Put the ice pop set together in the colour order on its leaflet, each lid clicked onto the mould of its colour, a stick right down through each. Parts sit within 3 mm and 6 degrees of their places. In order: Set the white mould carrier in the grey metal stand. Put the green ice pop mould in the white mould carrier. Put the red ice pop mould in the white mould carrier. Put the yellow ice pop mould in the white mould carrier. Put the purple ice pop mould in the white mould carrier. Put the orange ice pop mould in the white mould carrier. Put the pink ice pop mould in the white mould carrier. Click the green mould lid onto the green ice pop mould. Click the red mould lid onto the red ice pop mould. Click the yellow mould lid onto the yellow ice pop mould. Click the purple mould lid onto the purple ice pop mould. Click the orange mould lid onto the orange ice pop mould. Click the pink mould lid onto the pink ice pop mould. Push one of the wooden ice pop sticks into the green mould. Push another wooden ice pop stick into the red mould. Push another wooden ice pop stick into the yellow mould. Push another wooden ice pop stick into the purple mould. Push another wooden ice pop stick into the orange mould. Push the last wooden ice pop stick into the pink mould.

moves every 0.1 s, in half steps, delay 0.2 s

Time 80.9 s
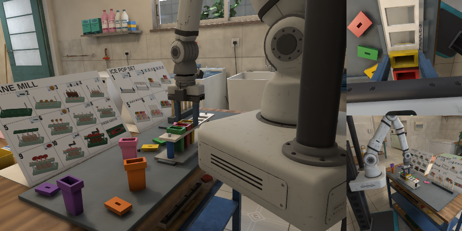C515 R508565455500600500586500448056e530419432

hold
hold
hold
R500486500
R497472497500502500500
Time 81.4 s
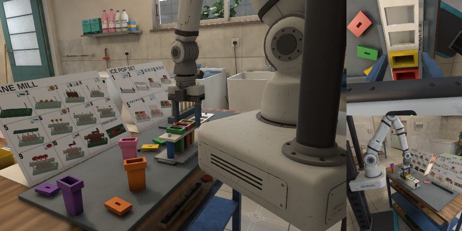C515 R508565455500600500586500448066e529419432

R482462475
R465460453500502500500
R448468436500502500500
R438478423500502500500
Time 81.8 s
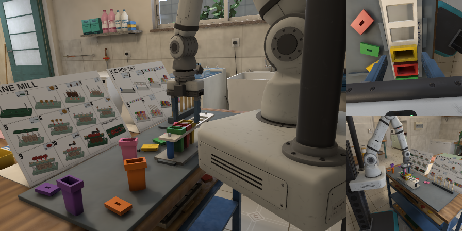C515 R506560453500600500585500447066e532416427

R434486419500504500500
R434492417
R434496417497502501500
R434498417497502501500
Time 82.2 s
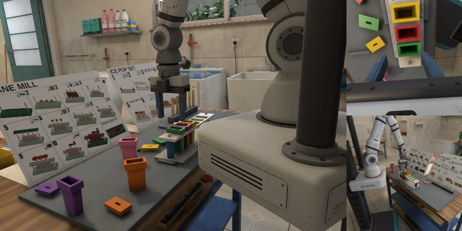C515 R494555438501600501584500446066e529413415

R434500417
R435502415497502501500
R432504416497504501500
R432506416
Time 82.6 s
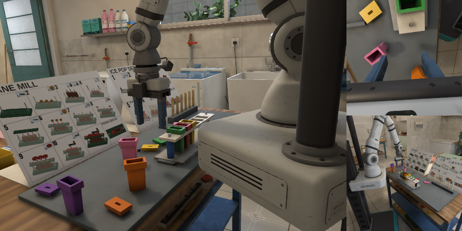C515 R480554420501600501583500445066e522414406

R432508416499502502500
R434508417
R434508417497502501500
R434510419497504501500
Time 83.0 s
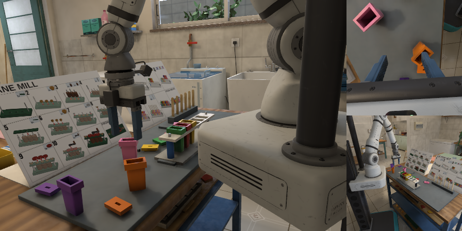C515 R466555402501600501582500443066e514417397

R434512419
R438514423
R447516433499502502500
R457516446
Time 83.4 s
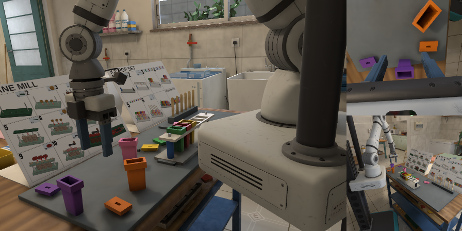C515 R452557384500600500581500441066e506423388

R471512465498502499500
R484510481498502499500
R494506493
hold
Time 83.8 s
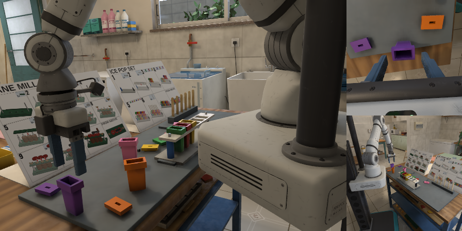C515 R443560372501600500580500440066e499428381

hold
R500500500
R500502500
R500510504
R503520508
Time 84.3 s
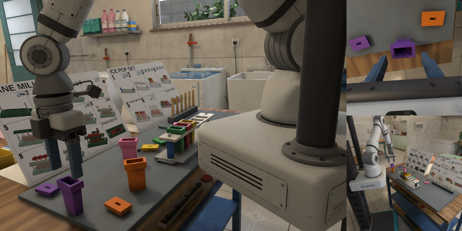C515 R442561371500600500580499440066e499429381

R502528505
R499530502
R500526500
R500516500
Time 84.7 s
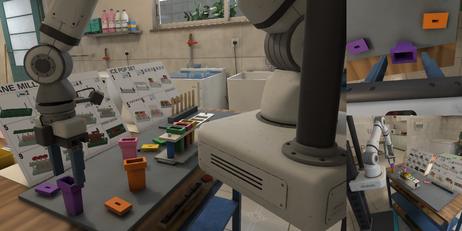C515 R443566372501600500580499440066e496431381

hold
hold
R500500500500500500476
hold
hold
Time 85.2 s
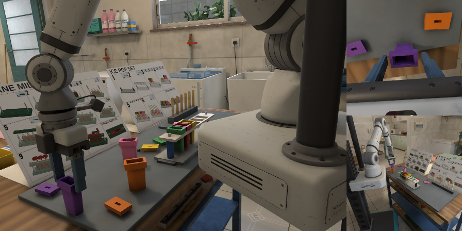C515 R443569372500600500580499440066e494433381

hold
hold
hold
hold
